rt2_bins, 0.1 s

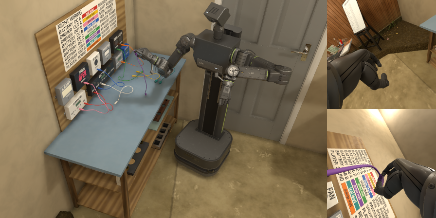R 430 -409 1167, 19 -98 2, 49 11 86, 5, tips 16 26 91, 15 50 92, 6 38 52, -9 36 47, -18 36 43. L 471 240 1062, 5 -13 -99, -94 -35 0, 12, tips 14 -22 91, 14 -57 91, 5 -36 62, -8 -34 56, -18 -33 50. Base. Camera 1777 682 2120, -65 -41 -64, -55 83 3

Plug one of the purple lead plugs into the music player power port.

0 126 120 145 134 127 109 255 128 128 128 128 128 128 128 128 128 128 128 128 128 128 128 128 128 128 128 128 128 218 128 128 128 128 128 128 128 128 128 128 128 128 128 128 128 128 128 128
